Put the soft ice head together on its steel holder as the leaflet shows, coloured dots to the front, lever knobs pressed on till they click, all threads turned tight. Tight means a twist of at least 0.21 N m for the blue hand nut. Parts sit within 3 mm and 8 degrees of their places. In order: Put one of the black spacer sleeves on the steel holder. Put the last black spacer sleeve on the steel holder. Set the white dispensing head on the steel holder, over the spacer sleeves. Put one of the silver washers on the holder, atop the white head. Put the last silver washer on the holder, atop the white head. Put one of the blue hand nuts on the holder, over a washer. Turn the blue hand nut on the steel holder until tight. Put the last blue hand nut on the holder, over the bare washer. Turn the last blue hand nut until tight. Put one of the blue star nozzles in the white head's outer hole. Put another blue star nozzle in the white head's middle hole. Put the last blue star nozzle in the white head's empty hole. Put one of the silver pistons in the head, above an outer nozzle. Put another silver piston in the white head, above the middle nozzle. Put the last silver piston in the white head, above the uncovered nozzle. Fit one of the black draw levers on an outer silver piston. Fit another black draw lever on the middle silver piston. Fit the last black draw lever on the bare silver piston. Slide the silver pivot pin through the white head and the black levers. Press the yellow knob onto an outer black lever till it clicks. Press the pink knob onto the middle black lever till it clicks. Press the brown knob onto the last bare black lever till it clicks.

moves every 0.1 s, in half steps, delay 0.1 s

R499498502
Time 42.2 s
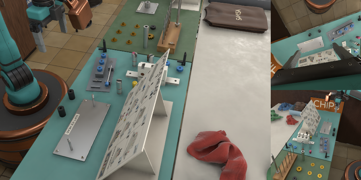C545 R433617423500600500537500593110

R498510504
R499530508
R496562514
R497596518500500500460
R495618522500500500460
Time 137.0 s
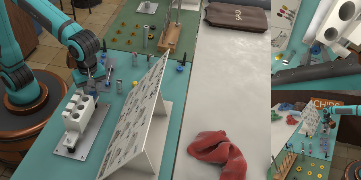C545 R458677419501600500413501451032

R499498502500574500500
R499498502500606500500
R499498502500624500500
R499498502500630500500
R499498502500632500500
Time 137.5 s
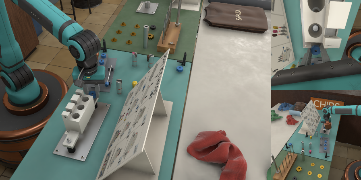C545 R458677419500600500400500510029

R499498502500630500500
R499498502500630500500
R499498502500630500500
R497498501500630500500
R497498501500630500500
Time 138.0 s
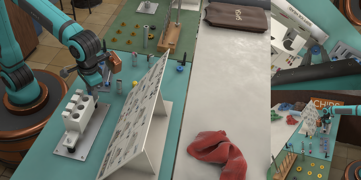C545 R458677419500600500451500587029

R497498501500630500500
R497498501500632500500
R499498502500632500500
R499498502500632500500
R498498504500630500500
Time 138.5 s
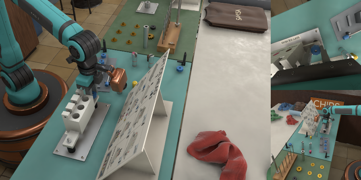C545 R458677419500600500544500590029

R498498504500626500500
R498498504500610500500
R498498504500584500510
R498496504500532500500
R499496502500478500500
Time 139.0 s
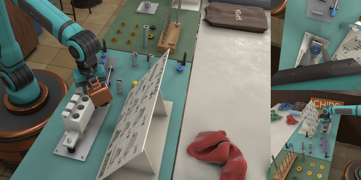C545 R458677419500600500595500530039

R499496502500426500500
R497498501498394499500
R497498501498376499500
R497498501500370500500
R499498502500370500500
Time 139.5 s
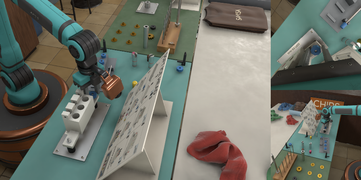C545 R458677419500600500561500579039

R499498502500370500500
R499496502500370500500
R499496502500370500500
R499496502500370500500
R499498502500370500500
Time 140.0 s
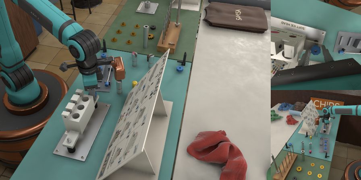C545 R458677419500600500470500595039

R499498502500370500500
R499498502500370500500
R497498501502370501500
R497496501502368501500
R499496502500368500500
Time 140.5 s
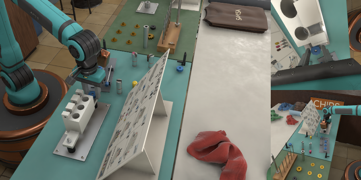C545 R458677419500600500405500530039

R499496502500372500500
R499498502500390500500
R499498502499412502500
R499498502499446502500
hold
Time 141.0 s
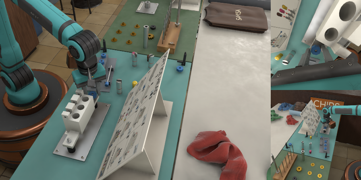C545 R458677419500600501413500450039

R499498502500492500500
hold
hold
hold
R497496501498524499493
R497496501498550499485
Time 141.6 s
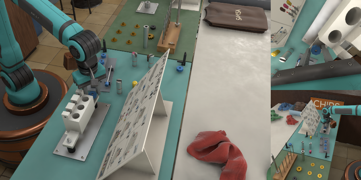C545 R458677419500600501417500444039

R499496502500584500500
R499496502500608500500
R499496502500624500500
R499498502500630500500
R499498502500630500500
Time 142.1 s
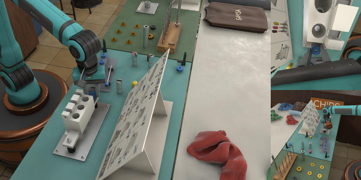C545 R458677419500600500400500500030

R499498502500630500500
R499498502498630499500
R499496502498630499500
R499496502498630499500
R499496502500630500500
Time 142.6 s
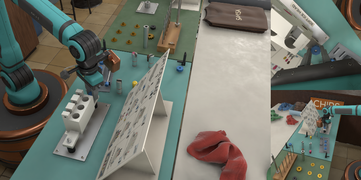C545 R458677419500600500443500582030

R499498502498632499500
R499498502498632499500
R499498502498632499500
R499498502498630499500
R499498502498630499500
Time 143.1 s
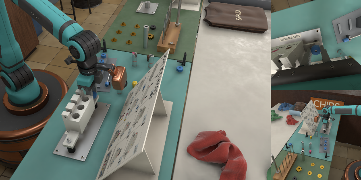C545 R458677419500600500536500593030

R499498502498626499500
R499498502500610500500
R499496502500584500490
R499496502500532500500
R499496502500478500510
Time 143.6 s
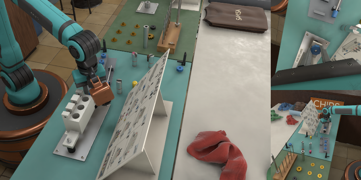C545 R458677419500600500594500534030

R498496504500428500508
R498496504500394500500
R499498502500376500500
R497498501500370500500
R497498501500370500500
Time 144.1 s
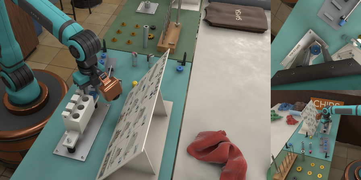C545 R458677419500600500568500573038

R497498501500370500500
R499496502501370498500
R499496502501370498500
R499496502500370500500
R499498502500370500500
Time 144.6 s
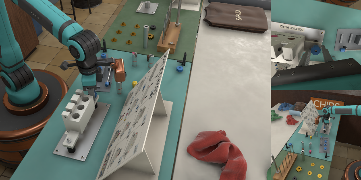C545 R458677419500600500479500598038

R499498502500370500500
R499498502500370500500
R497498501500370500500
R499498502500368500500
R499498502500368500500
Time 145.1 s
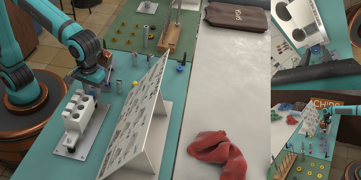C545 R458677419500600500408500539038

R499496502499372502500
R499496502499390502500
R499496502499416502494
R499498502500470500500
R499498502500522500492
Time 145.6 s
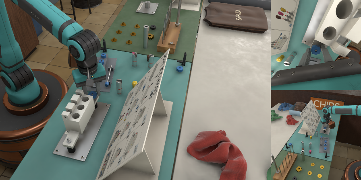C545 R458677419500600500411500455032

R499498502500574500500
R499498502500606500500
R499498502500624500504
R499498502500624500500
R499498502500602500500
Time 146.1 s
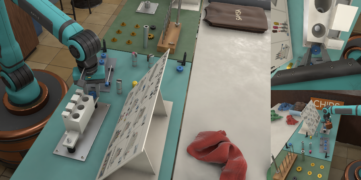C545 R458677419500600500400500500031

R499498502500574500505
R499498502500492500500
hold
hold
hold
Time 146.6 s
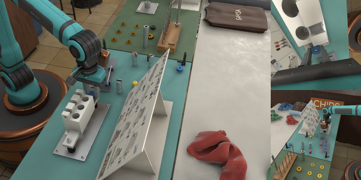C545 R458677419500600500406500533029

hold
R499498502500496500490
hold
hold
hold
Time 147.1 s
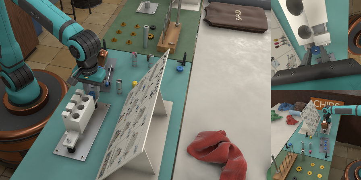C545 R458677419500600500405499530029

R499498502500500500500
R499498502498504499500
R499498502498510499500
hold
hold
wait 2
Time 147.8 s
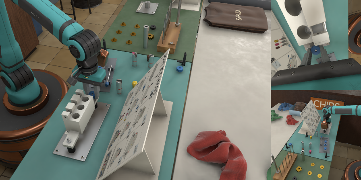C545 R458677419500600500406500533029

R499498502500504500511
hold
hold
hold
R497496501
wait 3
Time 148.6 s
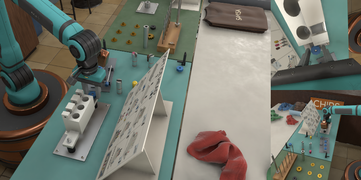C545 R458677419500600500406500535040

R503480503
R508462508
R528450521
R552452535500500500507
R582466552500502500500
R601478565
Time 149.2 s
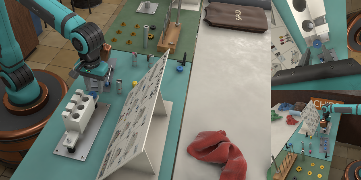C545 R462670421500600500406500535045

R611486571
R614488575501502498500
R614490575
R614494575501502498500
R614502575501502498500
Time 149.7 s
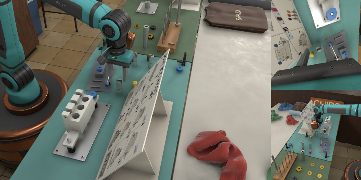C545 R485667435499600500407500536047

R614510575
R613520572501502498500
R613528572500502500500
R611532571500504500500
R611532571
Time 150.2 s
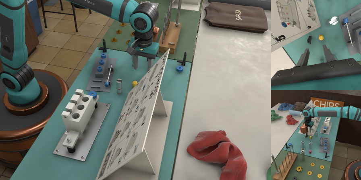C545 R509670450499600500407500537047

R609532570501502498500
R609532570501502498500
R609534570
R609534570501502498500
R601530565
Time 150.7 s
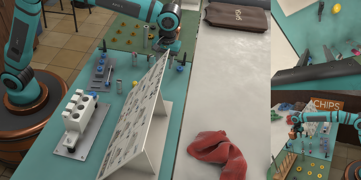C545 R533677465499600500408499539047

R587526557501502498500
R565518541
R543512527
R522504514
hold
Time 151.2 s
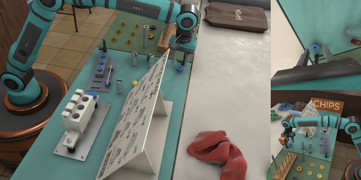C545 R551683476499600500409500540047

hold
R498498499
hold
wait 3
R497496497
hold
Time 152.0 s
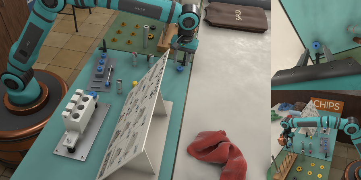C545 R552683477500600500409500540047

hold
R496496498
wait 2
R496512498
R496528498500502500500
R496542500
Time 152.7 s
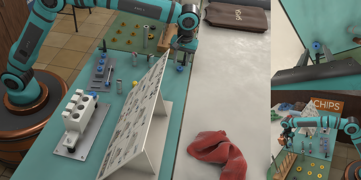C545 R552684476500600500409500540047

R496544500
R496538500
R496526498
R496514498
hold
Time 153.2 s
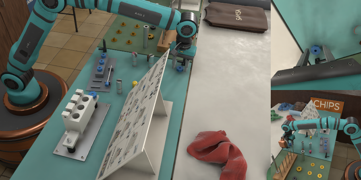C545 R552692476500600500409500541047

R498500499
hold
hold
R498496499500500500460
R498496499500500500460
R498496499500500500466
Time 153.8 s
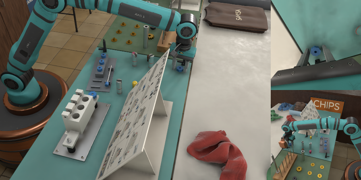C545 R552693476500600500409500541034

hold
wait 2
R498476499
R496452498
R486416487501502498500
R472392475501504498500
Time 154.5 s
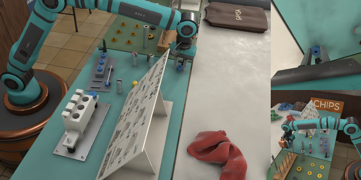C545 R552690476500600500409500541029

R454386454500508500500
R437392438500510500500
R428402428500510500500
R424404422500510500500
R424404424500510500500
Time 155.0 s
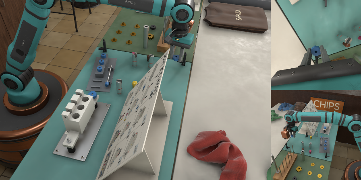C545 R542669467500600500411500546029

R422406423499512502500
R422406423499512502500
R421410421499512502500
R418420417500512500500
R411434412498514499500
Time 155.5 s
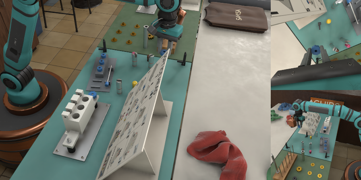C545 R526650451500600500415500553029

R405458407498514499500
R402480404497514501500
R401502401499514502500
R401512401499514502500
R401516401500516500500
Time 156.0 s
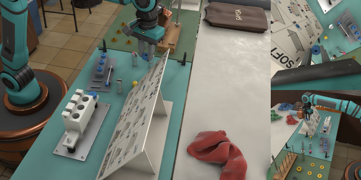C545 R507642431500600500421500561029

R400516403500516500500
R401516401500514500500
R401516401499514502500
R401518401497514501500
R400518403497516501500
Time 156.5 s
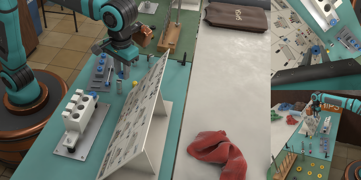C545 R486646410500600501428500569029

R400518403497516501500
R400516403500514500500
R402516404500514500500
R403516402500514500500
R403516402497514501500
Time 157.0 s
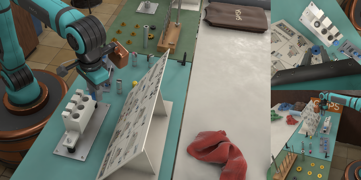C545 R464650389500600501436500577029

R404522405497514501500
R415538418499512502500
R432558436499510502500
R458580460
R478588480497504501500
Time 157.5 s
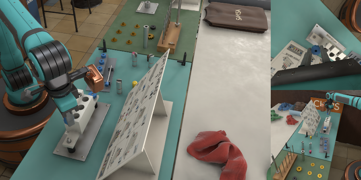C545 R445657370500600501444500583029

R492576494
R496554500
R497528503
hold
hold
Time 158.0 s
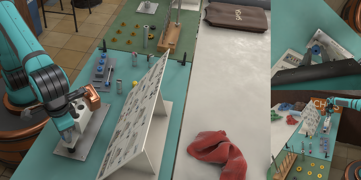C545 R443672368500600500445500584029

hold
hold
hold
R500498504
R502498505
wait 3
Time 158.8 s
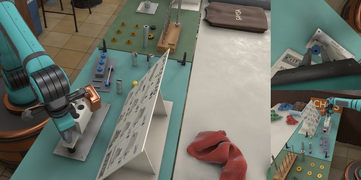C545 R443672368500600500445500584029

hold
R499498502
R499500502
R499502502
R498504504
R498504504
R498504504501500498500
R499502502
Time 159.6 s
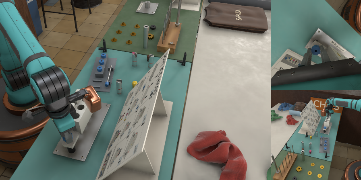C545 R443674368500600500445500584029

R499504502
R499504502
R499504502
R499504502
R499504502
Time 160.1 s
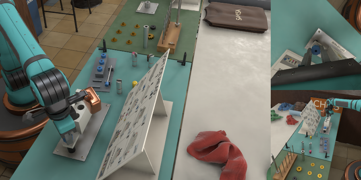C545 R443675368500600500445500584029

hold
hold
R498500504500524500500
R498500504500550500500
R498500504500586500500
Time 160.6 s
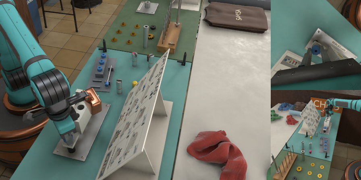C545 R443675368500600500451500587029

R498500504500614500500
R498500504500632500500
R500500504500638500500
R500500504500640500500
R500500504500640500500
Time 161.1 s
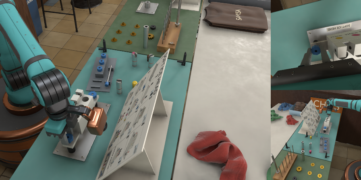C545 R443676368500600500533500594029

R501500503500642500500
R501500503500642500500
R501500503500642500500
R501500503500640500500
R502500501500640500500
